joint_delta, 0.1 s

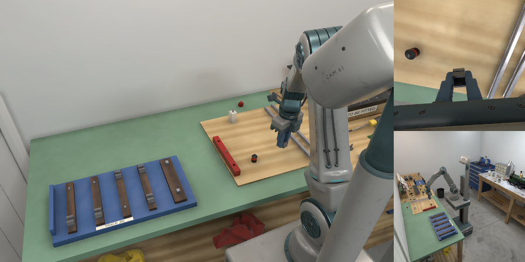R joints 1 20 -25 122 13 40 -48, 439 -152 77, 0 0 -100, 23 -97 0, 20. Torso joints 508. Camera -251 472 846, 72 -30 -63, -40 -92 -1

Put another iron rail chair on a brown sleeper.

R424462500528475503606480
